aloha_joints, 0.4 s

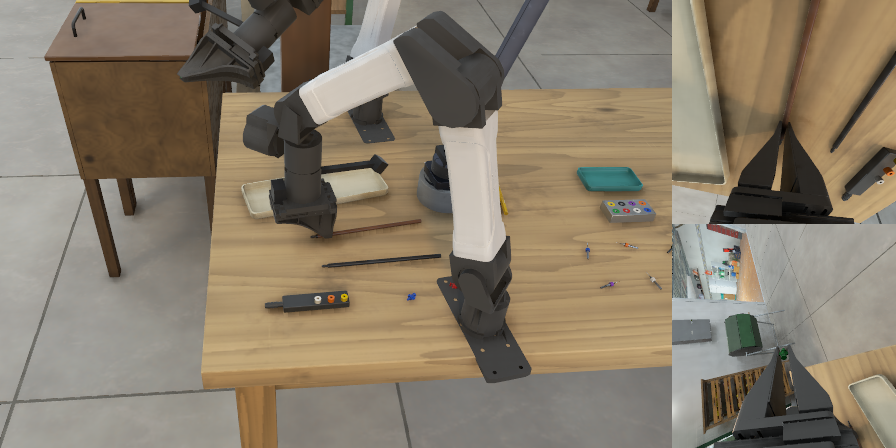R joints 31 -17 126 9 91 -111, 438 -120 229, 75 45 -48, -20 -54 -82, 11. L joints 46 16 112 52 89 47, 238 65 12, 0 -1 -100, -1 100 -1, 8. Camera 452 842 708, -21 -73 -64, -97 25 4
[0.807, 0.276, 1.955, 0.906, 1.560, 0.818, 0.10, 0.547, -0.292, 2.203, 0.161, 1.580, -1.931, 0.15]

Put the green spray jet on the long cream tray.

[0.814, 0.275, 1.951, 0.904, 1.556, 0.822, 0.29, 0.547, -0.292, 2.203, 0.161, 1.580, -1.931, 0.11]
